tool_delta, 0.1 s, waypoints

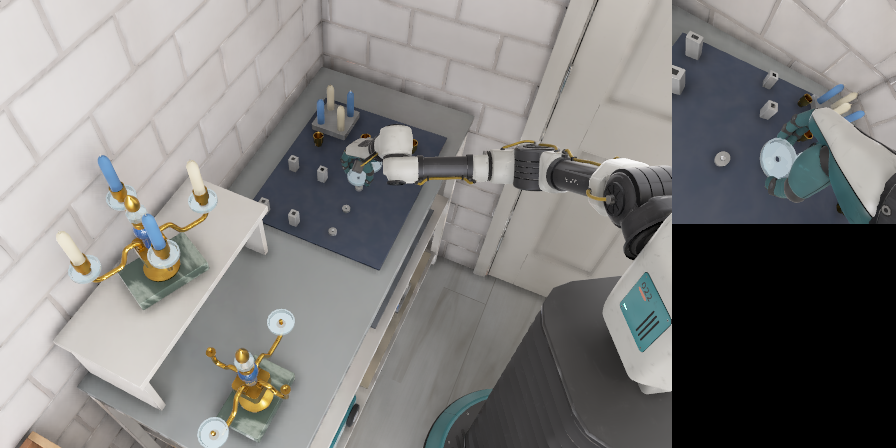R 49 1186 995, 0 100 -1, -67 1 74, 51, tips 15 13 124, 24 79 125, 6 80 125, -10 41 59, -21 39 53. Base. Camera 1272, -1 82 58, 100 1 0

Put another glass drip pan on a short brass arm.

R568454450507499479486t501511499i499495500m500493499r500501498l500501499 B500500500
